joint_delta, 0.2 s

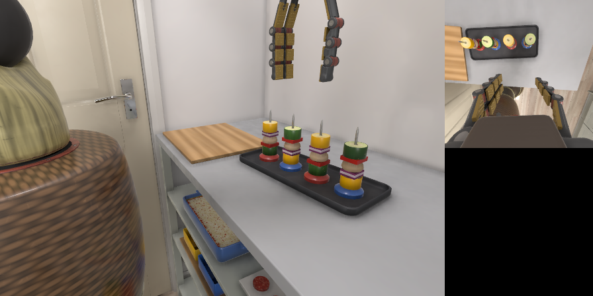R joints 40 -2 26 103 0 53 -25, 400 -307 257, 1 0 -100, -25 -97 0, 80. Torso joints 266. Camera -20 -510 279, 69 65 -33, 68 -74 -3

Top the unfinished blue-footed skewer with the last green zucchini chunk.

done
